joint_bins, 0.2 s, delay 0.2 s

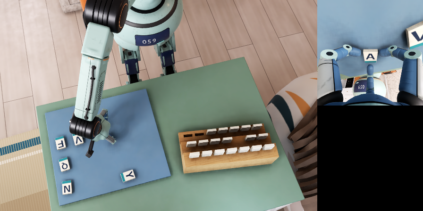R joints 32 55 80 2 59 116, 431 -279 15, -27 14 -95, -83 -53 15, 46, tips 0 -31 133, 27 16 133, -27 16 133. Torso joints 316. Base. Camera 939 -200 1291, -39 10 -91, 26 97 0

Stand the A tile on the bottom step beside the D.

128 128 128 128 128 128 44 128 133 128 125 126 128 132 126 128 128 128 128 128
